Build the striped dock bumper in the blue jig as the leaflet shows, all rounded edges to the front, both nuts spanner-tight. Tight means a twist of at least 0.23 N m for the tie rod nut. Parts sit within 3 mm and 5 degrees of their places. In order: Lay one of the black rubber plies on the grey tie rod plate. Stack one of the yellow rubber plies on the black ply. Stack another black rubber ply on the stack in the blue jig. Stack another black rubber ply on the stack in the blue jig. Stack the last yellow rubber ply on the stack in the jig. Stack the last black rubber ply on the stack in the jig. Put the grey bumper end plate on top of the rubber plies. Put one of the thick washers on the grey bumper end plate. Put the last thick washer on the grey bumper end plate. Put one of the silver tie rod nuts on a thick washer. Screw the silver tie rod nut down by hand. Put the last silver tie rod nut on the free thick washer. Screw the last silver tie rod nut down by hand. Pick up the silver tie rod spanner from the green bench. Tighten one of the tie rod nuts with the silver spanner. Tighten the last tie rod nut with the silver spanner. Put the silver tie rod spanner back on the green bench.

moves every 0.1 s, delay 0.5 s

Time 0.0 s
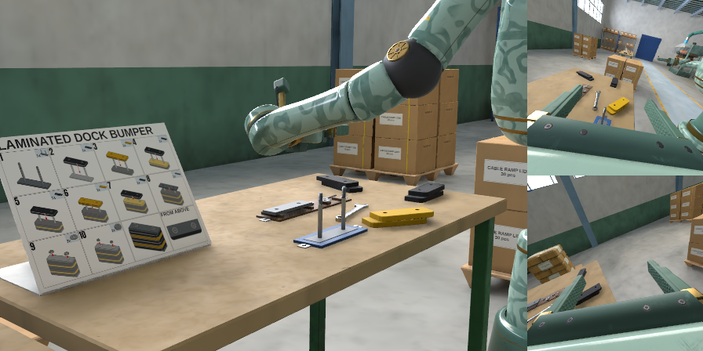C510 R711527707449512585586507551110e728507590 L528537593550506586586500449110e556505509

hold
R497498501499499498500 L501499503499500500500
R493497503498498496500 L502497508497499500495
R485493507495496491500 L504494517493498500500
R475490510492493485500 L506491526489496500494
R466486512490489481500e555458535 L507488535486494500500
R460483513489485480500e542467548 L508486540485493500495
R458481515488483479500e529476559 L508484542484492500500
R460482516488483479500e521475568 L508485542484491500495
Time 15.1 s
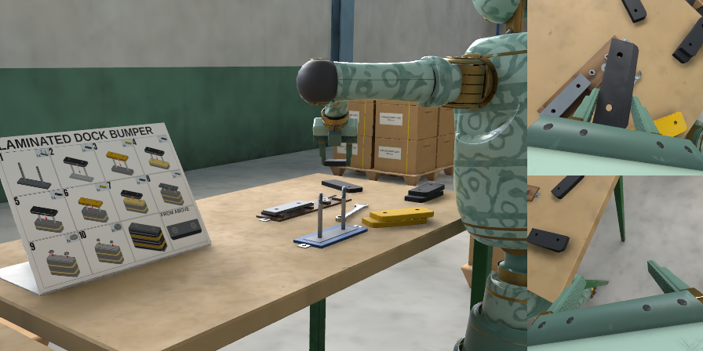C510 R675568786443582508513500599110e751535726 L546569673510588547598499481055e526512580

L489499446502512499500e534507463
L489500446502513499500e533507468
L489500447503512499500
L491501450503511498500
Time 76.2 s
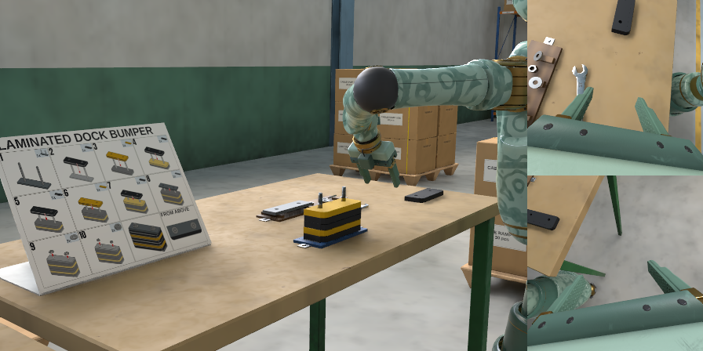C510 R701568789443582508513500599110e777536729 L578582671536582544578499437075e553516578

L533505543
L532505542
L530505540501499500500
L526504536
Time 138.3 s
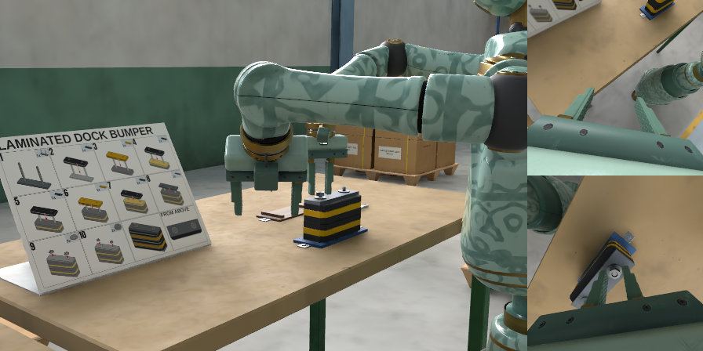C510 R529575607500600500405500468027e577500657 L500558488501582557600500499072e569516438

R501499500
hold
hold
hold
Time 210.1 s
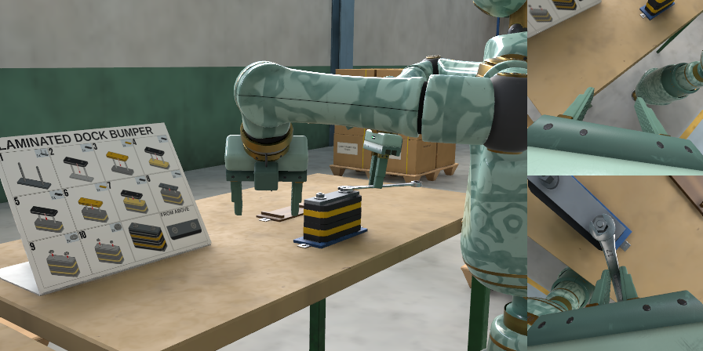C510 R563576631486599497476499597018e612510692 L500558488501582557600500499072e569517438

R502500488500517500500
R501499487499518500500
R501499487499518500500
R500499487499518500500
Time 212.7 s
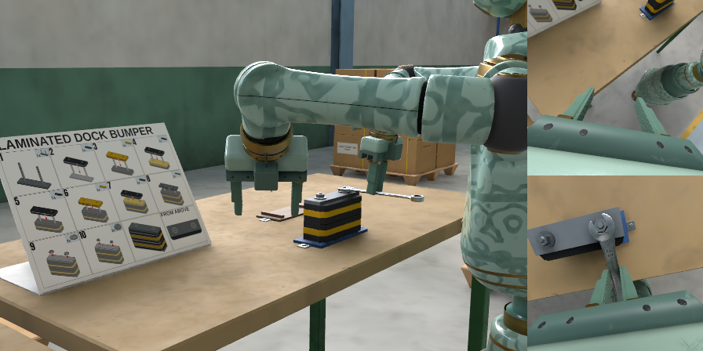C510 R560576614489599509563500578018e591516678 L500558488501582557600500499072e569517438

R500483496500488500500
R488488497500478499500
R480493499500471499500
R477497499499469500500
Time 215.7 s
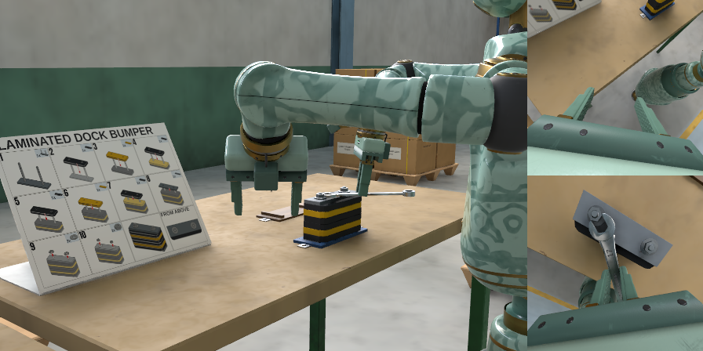C510 R552576610487599500498500600018e589513676 L500558488501582557600500499072e569517438

R497499495500504500500
R496500497499503500500
R495500498499502500500
R495499498500502500500
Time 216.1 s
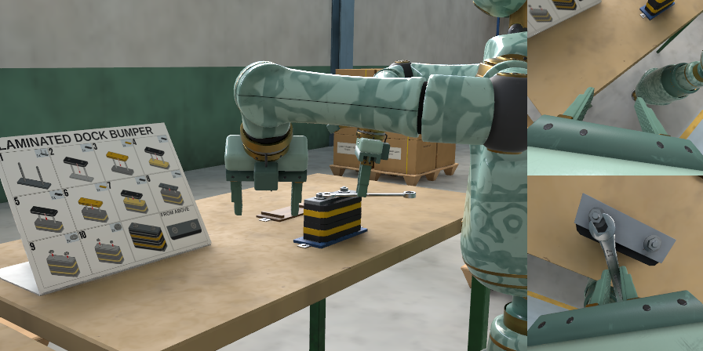C510 R552576607487599501506499600018e587513674 L500558488501582557600500499072e569517438

R496499499
R497499499
hold
hold
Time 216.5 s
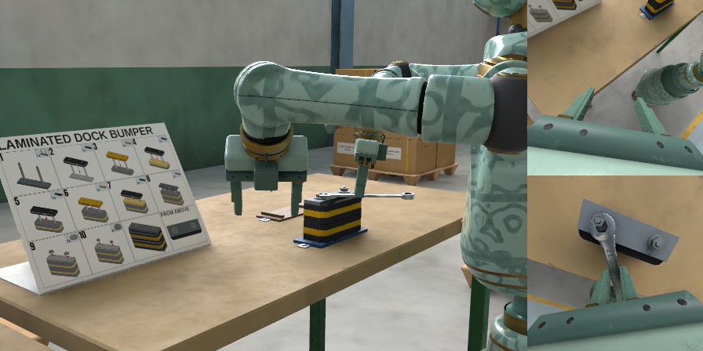C510 R550576606487599502513500599018e585513671 L500558488501582557600500499072e569517438

R500499500500501501500
R500499497500504501500
R499499495500508500500
R498499492500513500500
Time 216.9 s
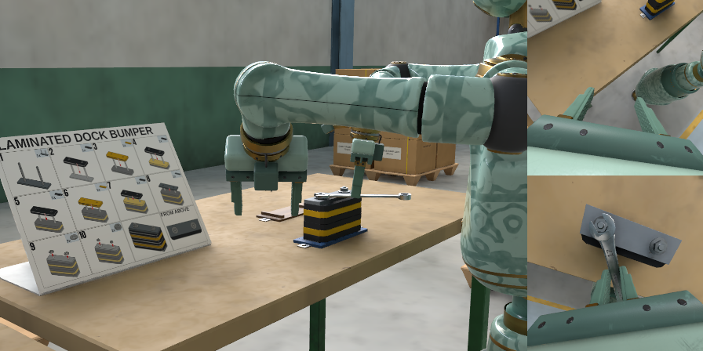C510 R548576605488599502514500599018e584513670 L500558488501582557600500499072e569517438

R497499489500516500500
R496500488500518500500
R495500488500518500500
R494499488500518501500
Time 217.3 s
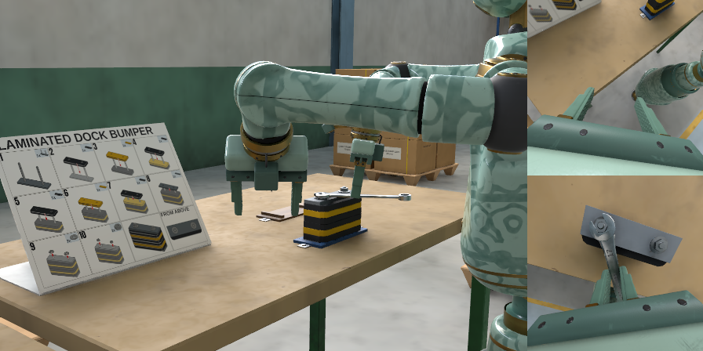C510 R548576604487599503519500598018e584513670 L500558488501582557600500499072e569517438

R494499489499518501500
R493499489499518501500
R492499490499518501500
R491499490500518501500
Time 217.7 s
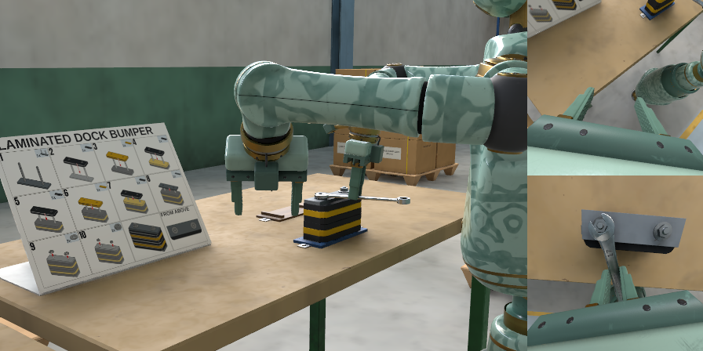C510 R547576600489599506542499591018e580515665 L500558488501582557600500499072e569517438

R490499491500518501500
R490499491500518501500
R489499492499518501500
R491499494499515501500
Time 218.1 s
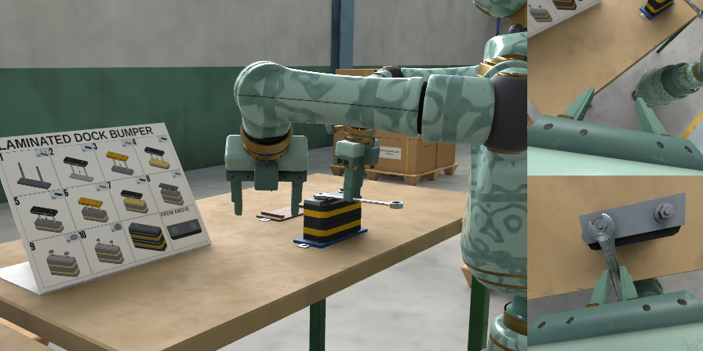C510 R545576595491599509565499576018e576516659 L500558488501582557600500499072e569517438

R493499496500511501500
R496499498
hold
hold
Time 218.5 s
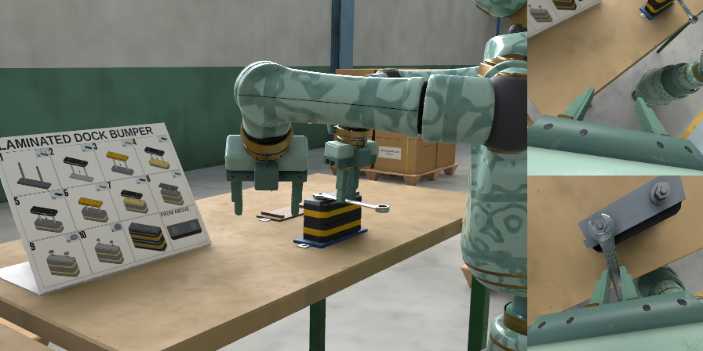C510 R541576592493599511583499556018e574518653 L500558488501582557600500499072e569517438

R501499501500497501500
R503499502500494501500
R504499500
R505499497500498500500
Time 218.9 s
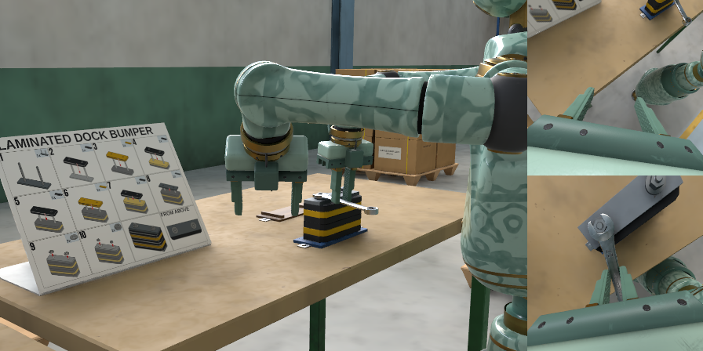C510 R539576590495599512589499545018e572518650 L500558488501582557600500499072e569517438

R508499492
R512497489
R512488489
R511480495499501500500
R510483515499506500500
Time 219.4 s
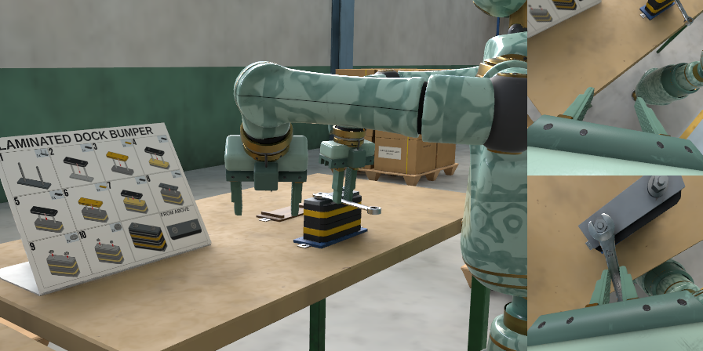C510 R540576590493599512587500549018e573518651 L500558488501582557600500499072e569517438

R509490536499511499500
R509495550500515499500
R509498554500516499500
R509499555500517499500
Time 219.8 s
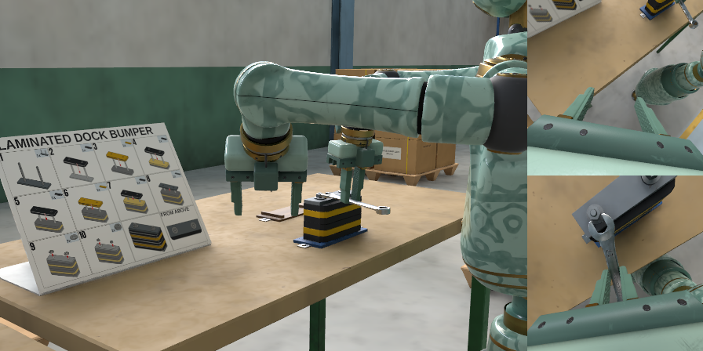C510 R544574587493599512587500550018e572517649 L500558488501582557600500499072e569517438

R509500556500517499500
R509500557500517500500
R509499556501517500500
R508499557501517499500
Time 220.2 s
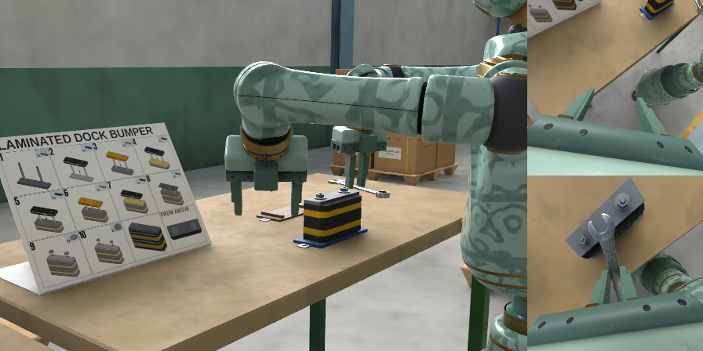C510 R547569599495599511593501537018e577515661 L500558488501582557600500499072e569517438

R508499556501517499500
R509501556501517500500
R509504556501517500500
R508510555501517500500
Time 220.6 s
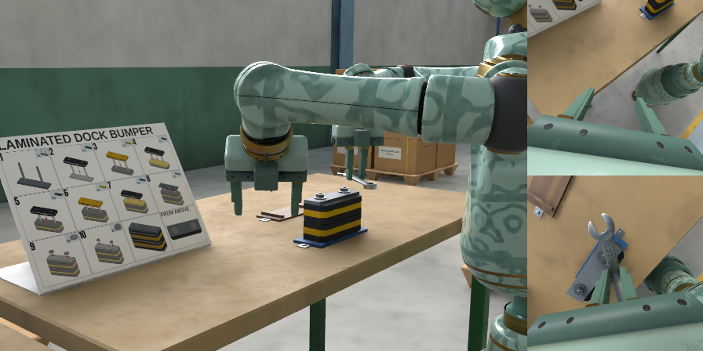C510 R551569623498599511599500513018e591516678 L500558488501582557600500499072e569517438

R507517552501516500500
R507529544501513500500
R506539536502510500500
R505545527502508500500
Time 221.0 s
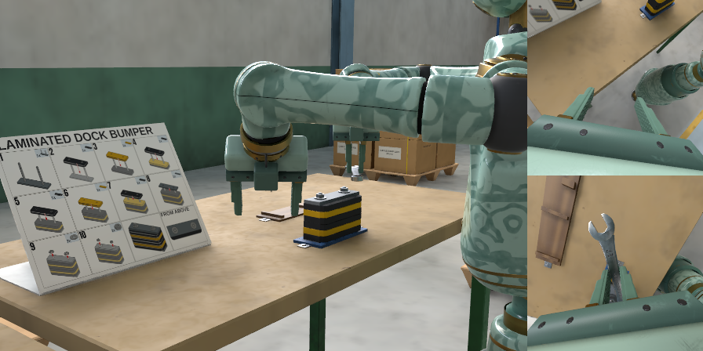C510 R554569647501599512599500488018e607515690 L500558488501582557600500499072e569517438

R503546520501506500500
R502540512
R501531505500501501500
R500520501500501501500
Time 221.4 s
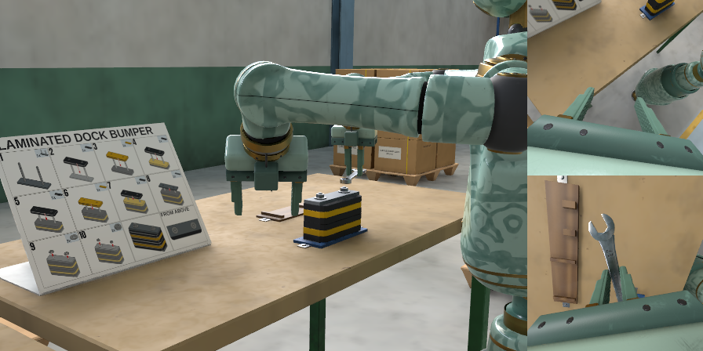C510 R556577669504599511594500465018e619519695 L500558488501582557600500499072e569517438

R500510500
R500504499
hold
hold
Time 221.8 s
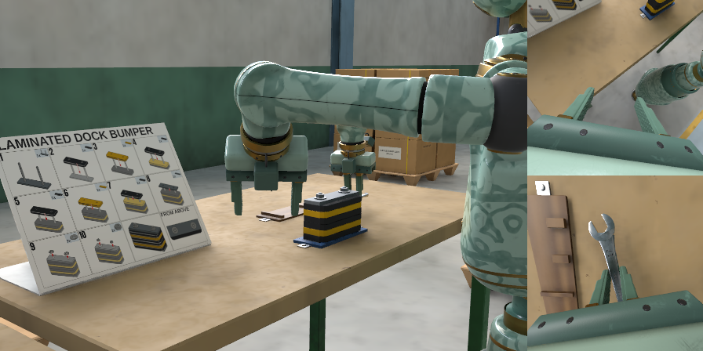C510 R558596679506599512590500457018e622528695 L500558488501582557600500499072e569517438

R501499500
hold
hold
R500500500500500500513
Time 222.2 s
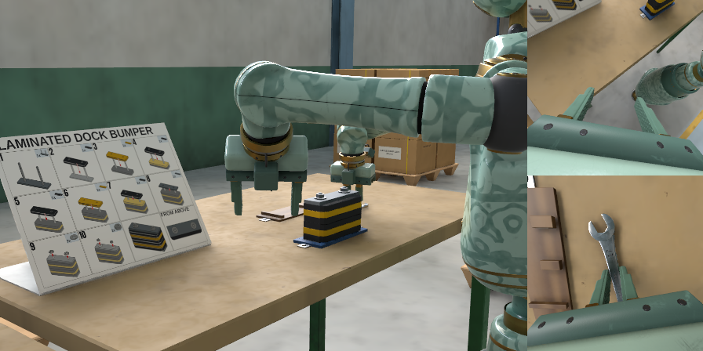C510 R557602679506599512590500456018e622531694 L500558488501582557600500499072e569517438

hold
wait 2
R501497500
R501492500
R500483499
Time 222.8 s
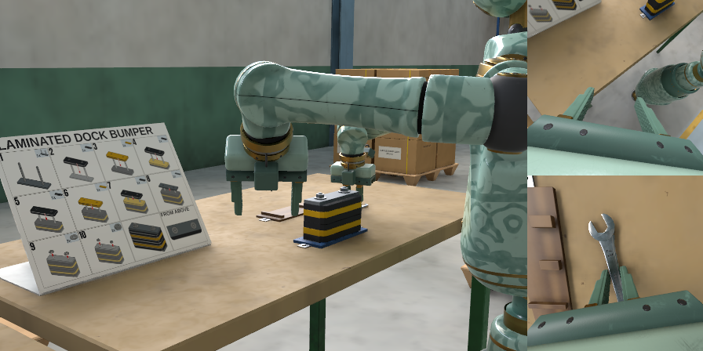C510 R557602679506599512590500456031e622531694 L500558488501582557600500499072e569517438

R498473497
R496465492
R492460484
R489461480
R490466480
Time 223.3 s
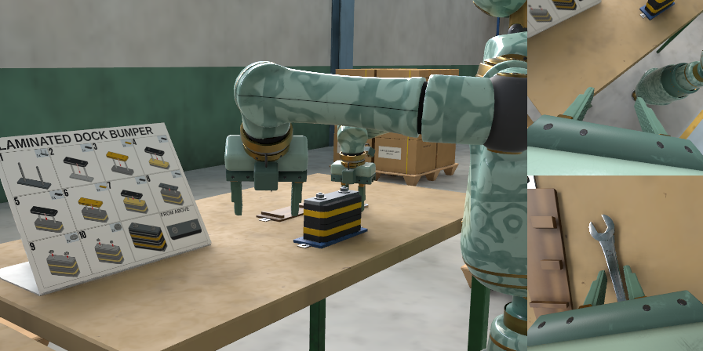C510 R558600679506599512590500456031e622530695 L500558488501582557600500499072e569517438

R492474484
R495483489
R497491494
hold
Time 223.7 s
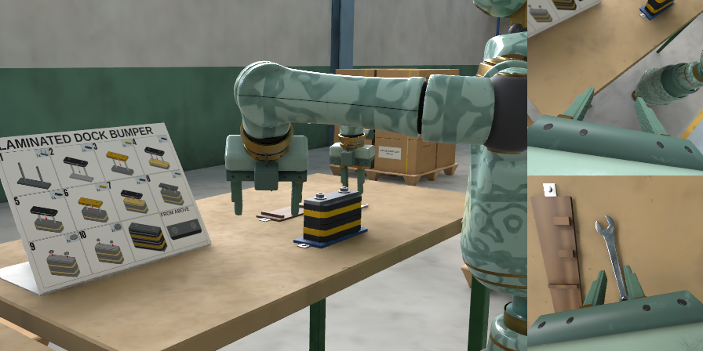C510 R556586675505599512590501456031e620524695 L500558488501582557600500499072e569517438

hold
hold
hold
hold
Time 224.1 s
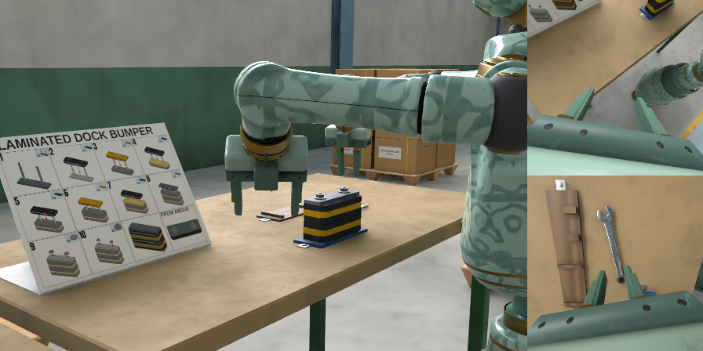C510 R552575668505599512590501456031e615519693 L500558488501582557600500499072e569517438

hold
hold
hold
hold
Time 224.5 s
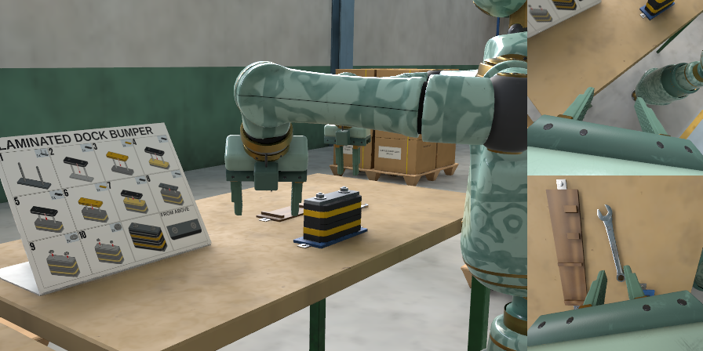C510 R552574668506599512590500456031e614518693 L500558488501582557600500499072e569517438

hold
hold
hold
hold
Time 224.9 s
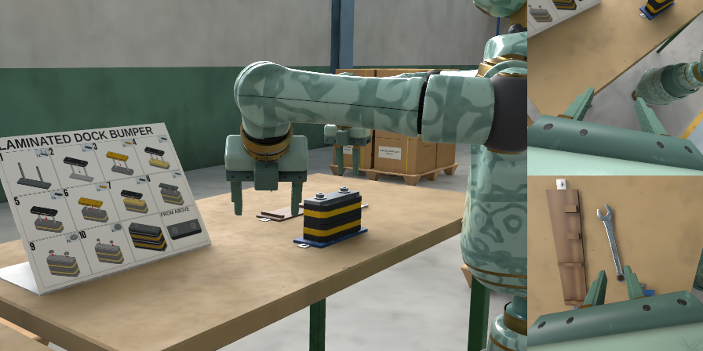C510 R552574668506599512590500456031e614518693 L500558488501582557600500499072e569517438

done
